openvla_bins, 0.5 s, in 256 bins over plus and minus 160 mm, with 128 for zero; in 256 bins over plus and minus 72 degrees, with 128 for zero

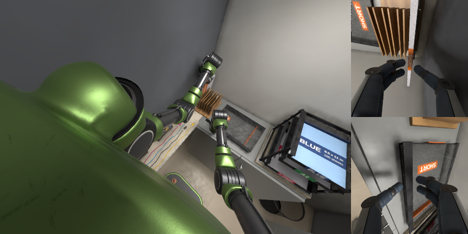R 328 84 894, 48 14 87, 52 -84 -16, 28, tips 0 -23 145, 12 22 146, -12 22 146. L 236 -280 898, 32 33 89, -73 -51 45, 17, tips 0 18 145, 12 -17 146, -12 -17 146. Base. Camera 857, 0 -54 -84

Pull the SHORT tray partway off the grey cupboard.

136 134 148 128 128 128 32 128 135 128 128 127 128 128 123 128 128 128 128 128 128 128 35 128 128 128 128 128 128 128 128 128 128 128 128
